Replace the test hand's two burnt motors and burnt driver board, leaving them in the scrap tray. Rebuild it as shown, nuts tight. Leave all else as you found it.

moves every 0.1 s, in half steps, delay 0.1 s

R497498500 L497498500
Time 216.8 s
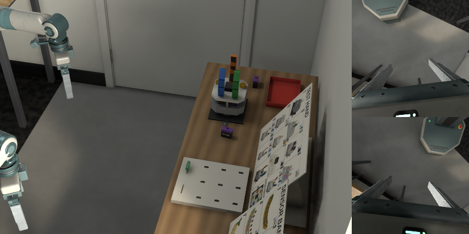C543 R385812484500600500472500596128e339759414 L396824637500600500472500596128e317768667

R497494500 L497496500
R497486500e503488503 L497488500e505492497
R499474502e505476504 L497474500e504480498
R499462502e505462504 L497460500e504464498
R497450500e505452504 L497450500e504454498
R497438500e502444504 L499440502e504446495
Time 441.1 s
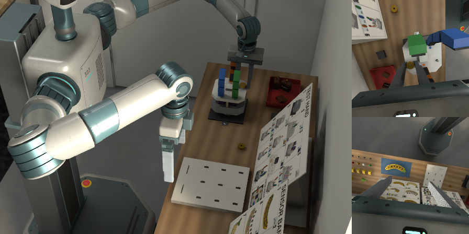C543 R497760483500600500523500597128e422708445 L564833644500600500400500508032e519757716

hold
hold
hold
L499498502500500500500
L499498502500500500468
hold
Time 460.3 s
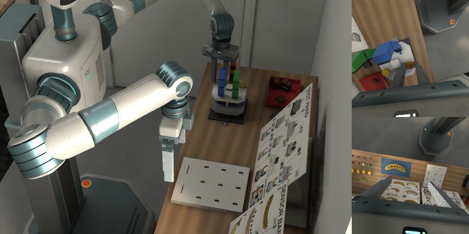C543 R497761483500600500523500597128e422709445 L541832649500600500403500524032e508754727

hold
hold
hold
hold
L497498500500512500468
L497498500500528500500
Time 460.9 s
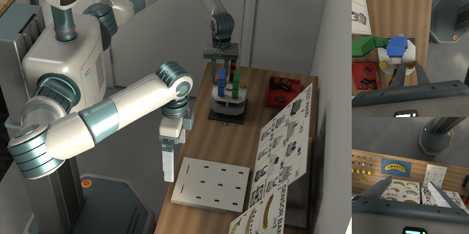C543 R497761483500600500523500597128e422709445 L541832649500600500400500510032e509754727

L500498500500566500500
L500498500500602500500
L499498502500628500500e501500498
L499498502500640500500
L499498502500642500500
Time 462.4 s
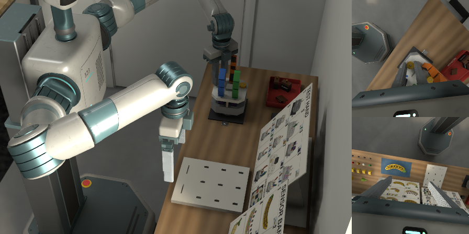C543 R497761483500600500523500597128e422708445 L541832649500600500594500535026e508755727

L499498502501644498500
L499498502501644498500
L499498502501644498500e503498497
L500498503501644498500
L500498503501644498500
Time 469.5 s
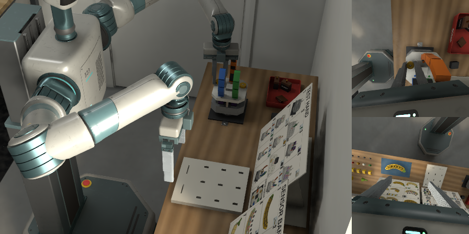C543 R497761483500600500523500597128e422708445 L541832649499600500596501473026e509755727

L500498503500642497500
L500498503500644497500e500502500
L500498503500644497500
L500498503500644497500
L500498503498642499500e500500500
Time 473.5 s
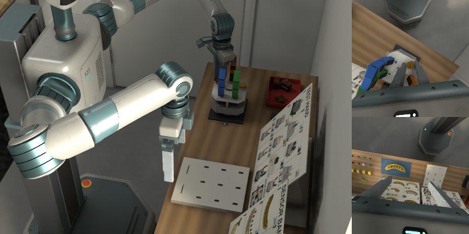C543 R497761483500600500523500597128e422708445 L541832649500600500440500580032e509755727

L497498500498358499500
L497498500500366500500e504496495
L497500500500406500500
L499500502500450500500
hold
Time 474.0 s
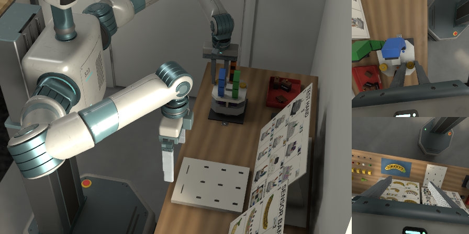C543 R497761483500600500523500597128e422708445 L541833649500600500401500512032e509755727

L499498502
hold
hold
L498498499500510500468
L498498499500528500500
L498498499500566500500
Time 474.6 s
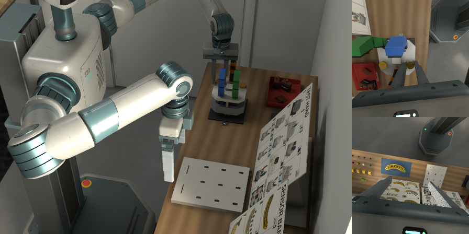C543 R497761483500600500523500597128e422708445 L541833649500600500401500513026e509755727

L498498499500602500500e503498497
L498498499500628500500
L498498499500640500500
L498498499500642500500e503500497
L497498500500644500500
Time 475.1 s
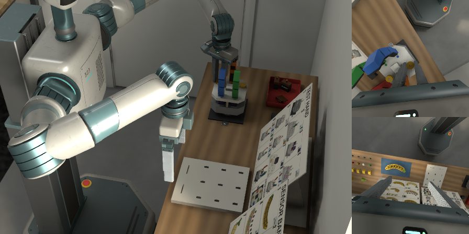C543 R497761483500600500523500597128e422708445 L541833649500600500439500579026e509755727

L497498500500642500500
L497498500500644500500e501496498
L497498500500644500500
L497498500500644500500
L497498500500642500500
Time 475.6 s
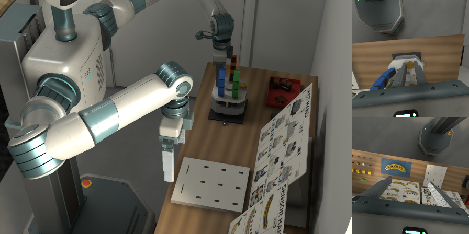C543 R497761483500600500523500597128e422709445 L541833649500600500538500593026e509755727

L499498502501642498500e503498497
L499498502501644498500
L499498502501644498500
L499498502501644498500
L499498502501642498500e504500495
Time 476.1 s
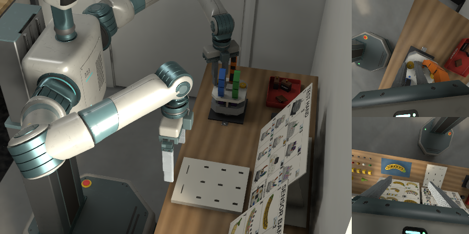C543 R497761483500600500523500597128e422708445 L541833649500600500599500514026e509755727

L500498503501642498500
L500498503501644498500
L500498503501644498500e503496497
L500498503501644498500
L500498503500644497500
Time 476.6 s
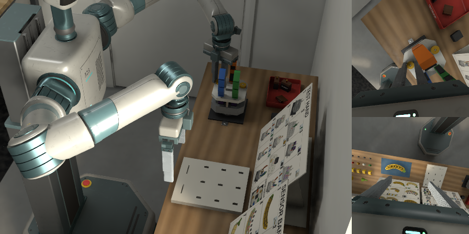C543 R497761483500600500523500597128e422708445 L541833649499600500562500422026e509755727

L500498503498644499500
L502498501498642499500e500502500
L502498501498642499500
L502498501498642499500
L500498500498634499500e500496500
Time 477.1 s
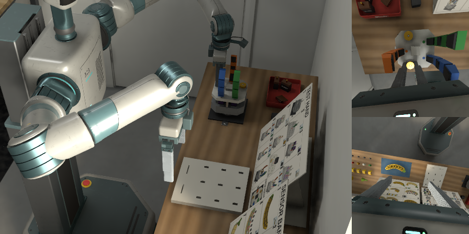C543 R497760483500600500523500597128e422708445 L541833649500600500464500407026e509756727

L500498500498594499500
L500498500498550499500
hold
hold
hold
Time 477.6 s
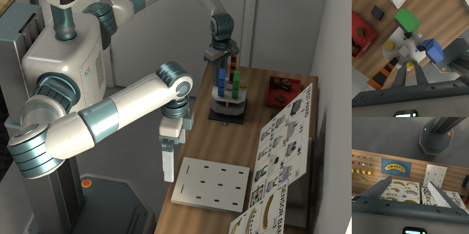C543 R497761483500600500523500597128e422708445 L541833649500600500423500437026e509755727

L500498500500500500500
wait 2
L500498500500488500510
L500498500500472500506
L500498500500434500500
L498498499500396500500
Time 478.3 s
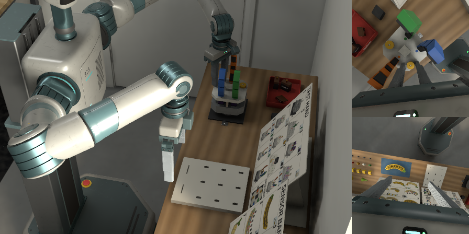C543 R497761483500600500523500597128e422708445 L541833649500600500429500430032e509755727

L497498500498370499500e500502500
L497498500498360499500
L499498502500358500500
L499498502500358500500e503496497
L500498500500358500500
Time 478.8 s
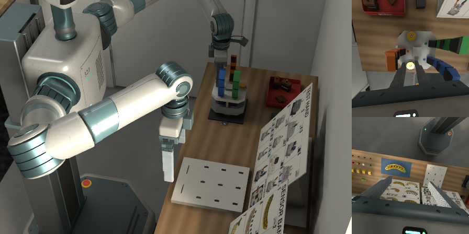C543 R497761483500600500523500597128e422708445 L541833649500600500514500401032e509756727

L497498500500358500500
L497498500500356500500
L497498500500356500500e503496497
L497498500500356500500
L498498499500358500500
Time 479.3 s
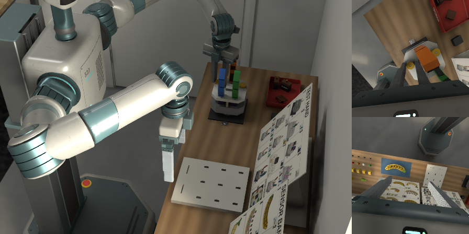C543 R497761483500600500523500597128e422708445 L541833649500600500592500462032e509755727

L497498500500358500500
L499500502500356500500e503498497
L499500502500356500500
L499498502500356500500
L498498499500358500500
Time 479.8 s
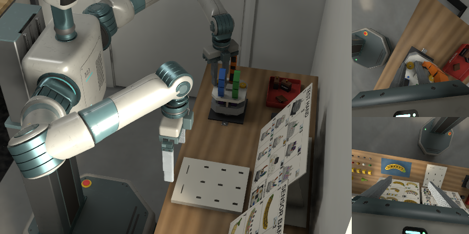C543 R497760483500600500523500597128e422708445 L541833649500600500580500560032e509755727

L497498500500358500500e503500497
L497498500498356499500
L497498500498356499500
L497498500498356499500e500498500
L499498502500358500500
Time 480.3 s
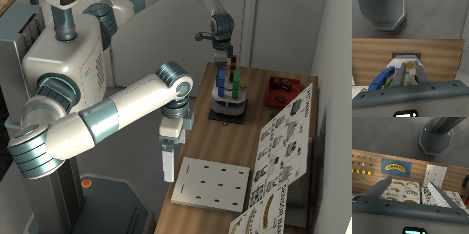C543 R497761483500600500523500597128e422708445 L541833649500600500488500599032e508755727

L500498500500358500500
L500498500499358502500e503498497
L497500500498358499500
L497498500498366499500
L497498500500406500500
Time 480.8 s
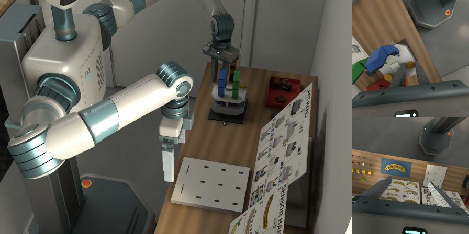C543 R497760483500600500523500597128e422708445 L541833649500600500409500541032e509755727

L499498502500448500500
hold
hold
hold
hold
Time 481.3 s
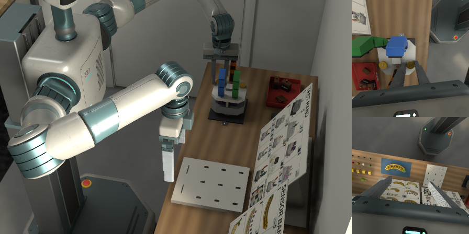C543 R497761483500600500523500597128e422708445 L541833649500600500400500510032e509755727

L498498499500506500468
L498498499500518500500
L498498499500556500500e503494497
L498498499500596500500
L498498499500626500500
L498498499500638500500
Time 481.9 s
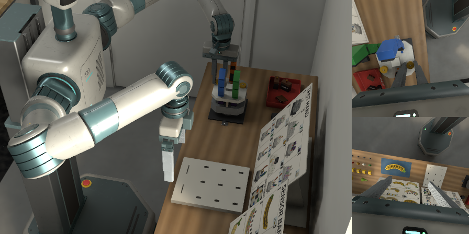C543 R497761483500600500523500597128e422709445 L541833649500600500410500544026e509755727

L498498499500642500500e503498497
L497498500500642500500
L497498500500644500500
L497498500500644500500e501498498
L497498500500644500500
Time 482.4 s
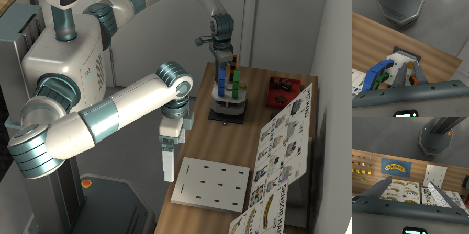C543 R497761483500600500523500597128e422708445 L541833649500600500491500600026e509755727

L497498500500642500500
L497498500500642500500
L499498502500644500500e503498497
L499498502500644500500
L499498502501644498500
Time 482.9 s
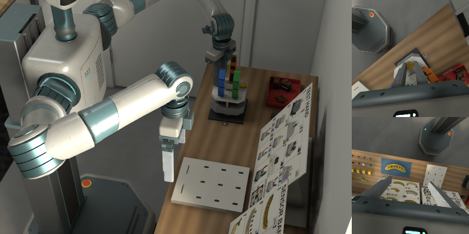C543 R497761483500600500523500597128e422708445 L541833649500600500582500558026e509755727

L499498502501642498500
L499498502501642498500e503498497
L499498502501644498500
L499498502501644498500
L500498503501644498500e503498497
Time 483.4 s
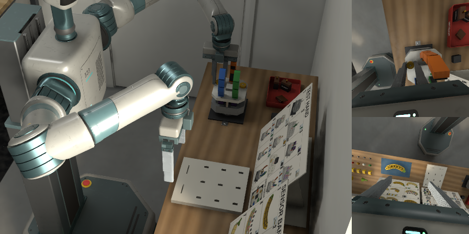C543 R497761483500600500523500597128e422709445 L541833649500600500591500459026e509755727

L500498503501644498500
L500498503501644498500
L502498501501644498500
L502498501500642500500e503496497
L502498501500638500500
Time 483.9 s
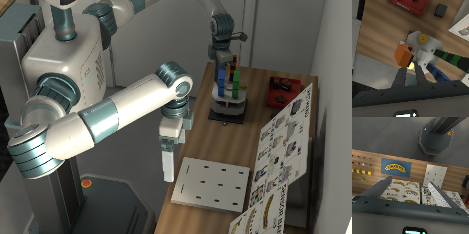C543 R497761483500600500523500597128e422708445 L541833649500600500511500401026e509756727

L500498500498610499500
L500498500498580499500
L497498500500556500500
L497498503500542500500
L499498502500530500500
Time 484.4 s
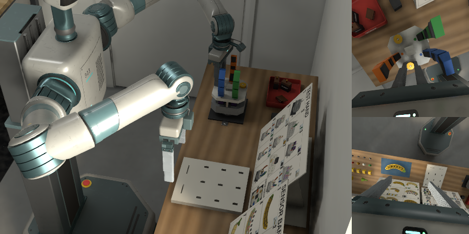C543 R497761483500600500523500597128e422709445 L541833649500600500446500416024e509756727

hold
hold
hold
hold
L499498502501508498500
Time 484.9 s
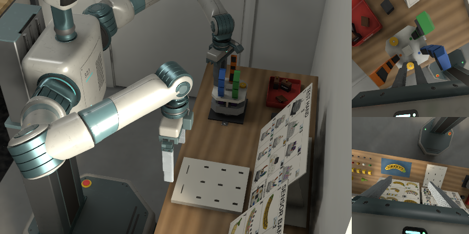C543 R497761483500600500523500597128e422709445 L541833649500600500439500421024e509756727

L499498502501516498500
L499498502501536498500
L499498502500550500500e503496497
L499498502500544500500
hold
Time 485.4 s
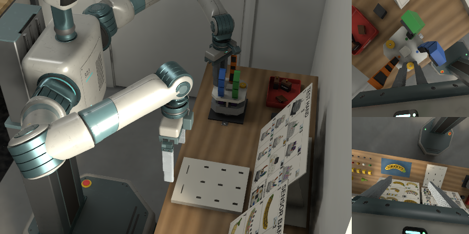C543 R497760483500600500523500597128e422708445 L541833649500600500423500436024e509755727

hold
hold
hold
L499498502500504500526
hold
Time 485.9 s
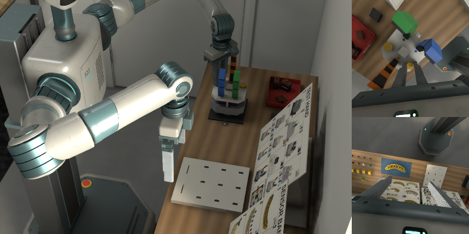C543 R497761483500600500523500597128e422708445 L541833649500600500421500439039e509755727

hold
hold
L499496502
L497482500500500500500
L497460500
L498430499
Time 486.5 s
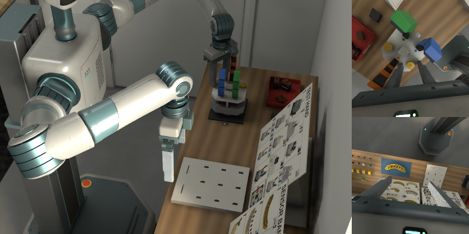C543 R497761483500600500523500597128e422708445 L541832649500600500420500440050e508754728

L499406502
L497386500e498450493
L498374499500498500500
L501366493500492500500
L506366487500484500500
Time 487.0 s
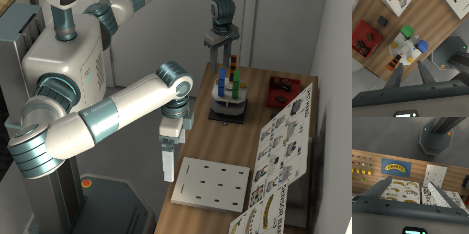C543 R497761483500600500523500597128e422708445 L541811649500600499420500440050e507745727

L512378476502470501500
L520396464502456501500e526438451
L532428453502438501500
L544460445500424500500
L562502442500406500500
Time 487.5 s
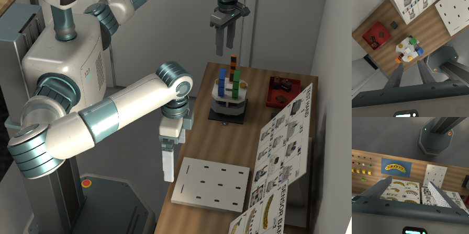C543 R497761483500600500523500597128e422708445 L546789643500600500441500419050e512734718

L579534444500392500500e547490429
L593560453500386500500
L598578462500386497500
L596590474500390497500
L594598482500394497500e540538447
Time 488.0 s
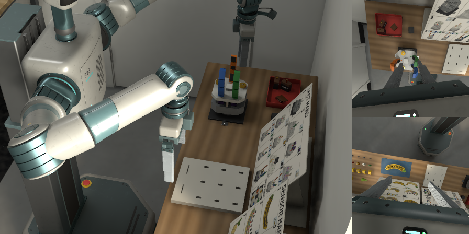C543 R497761483500600500523500597128e422708445 L564798632499600500515500401050e522735705

L590602487500398497500e537538447
L588606488500402497500
L584610490500408497500
L580614489500414497500
L574616490500420497500
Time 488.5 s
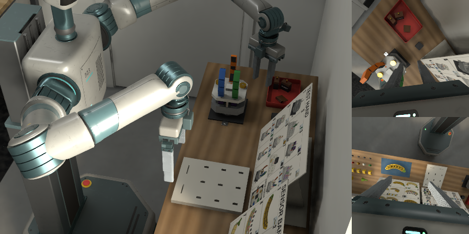C543 R497761483500600500523500597128e422708445 L582820629499600500577501436050e530745693

L567620489500424497500e531562435
L557624488500434497500
L547622488500446497500
L531606492500464497500
L517584496500480497500
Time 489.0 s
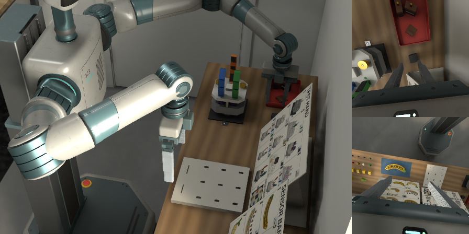C543 R497761483500600500523500597128e422709445 L595845626499600500598501480050e535759682

L507552501500490497500
L502526501
hold
hold
hold
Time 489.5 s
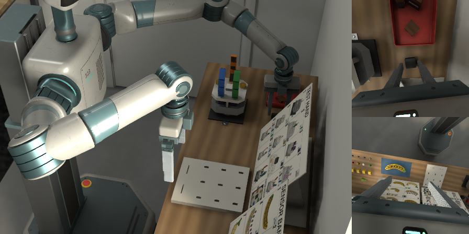C543 R497761483500600500523500597128e422709445 L597854626500600499599500486050e535763680

L499508502
L499518502
L499524502
L499524502
L499520502
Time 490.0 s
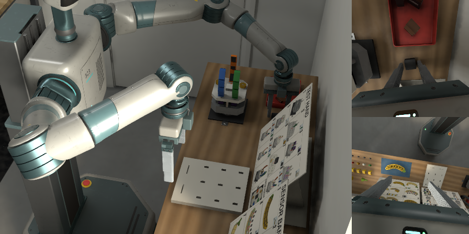C543 R497761483500600500523500597128e422709445 L597858626500600500599500486050e535765680

L499516502
Le504500485
hold
hold
L499500502
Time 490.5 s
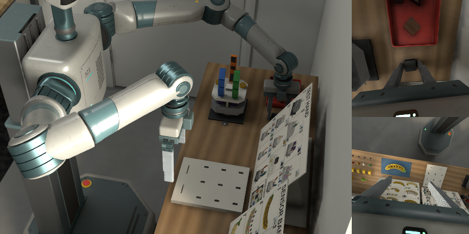C543 R497761483500600500523500597128e422708445 L597860626500600500599500486050e536765679

hold
hold
L497498500500500500460
L497498500500500500460
L497498500500500500460
L499498502500500500490
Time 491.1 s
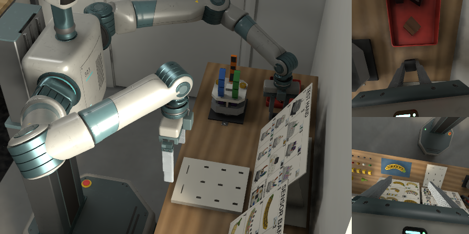C543 R497761483500600500523500597128e422708445 L597860626500600500599500486036e536765679

L497484503500500500490
L496458505500500500490
L488424511
L476398519
L459388530500502500500
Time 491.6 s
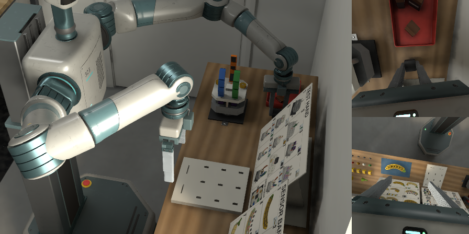C543 R497761483500600500523500597128e422708445 L596851627500600500599500486036e535760683

L444388539502504501500e473432566
L425398542502506501500
L408410540500508503500
L394422539500508503500
L384434535500508503500
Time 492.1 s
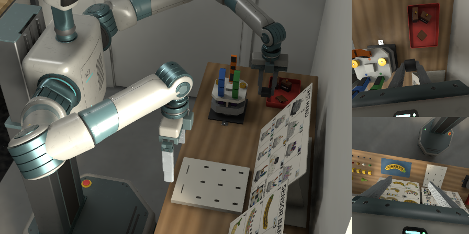C543 R497761483500600500523500597128e422709445 L581830634501600500598499482036e527747700

L376448532500508503500e454470576
L373462529500508503500e455476569
L381480525500508503500
L401498524500506503500
L429516519
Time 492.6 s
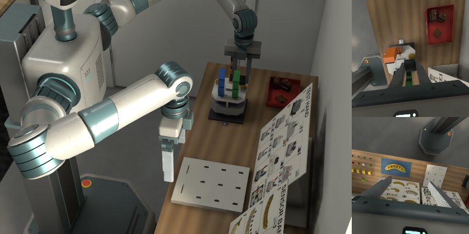C543 R497761483500600500523500597128e422709445 L557823640501600500597499477036e517743715

L458528512500502503500
L479530506
L490520502
L494510500
hold
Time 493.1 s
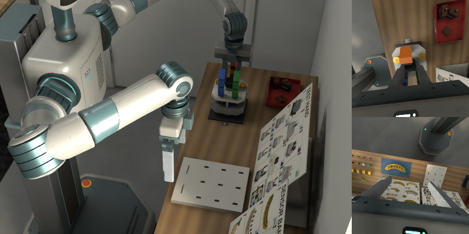C543 R497761483500600500523500597128e422709445 L552828642500600500597500476037e516745717

hold
hold
hold
L500502500
L499504502500498500500
L499508502
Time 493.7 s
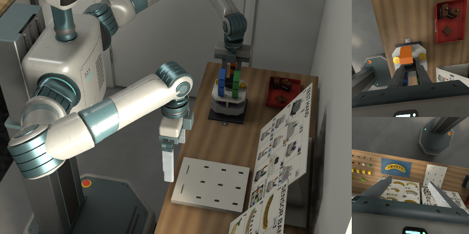C543 R497761483500600500523500597128e422709445 L552828642500600500597500476038e516746717

L497512500
L497516500
L497520500
L499516502
L499512502
